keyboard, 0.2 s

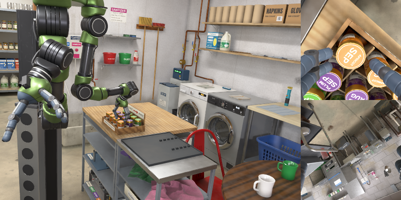R -265 245 607, 30 57 -76, 90 -43 4, 126, tips 0 -75 146, 12 74 147, -12 74 147. L -154 594 1723, 1 100 0, -90 1 44, 53, tips 0 36 145, 12 -34 146, -12 -34 146. Base. Camera 1549, 2 25 97, 100 -8 0

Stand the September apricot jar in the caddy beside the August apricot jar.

L> d7 r29 s2 e8 z26 thumb 0 8 0 index 0 -10 0 middle 0 -11 0
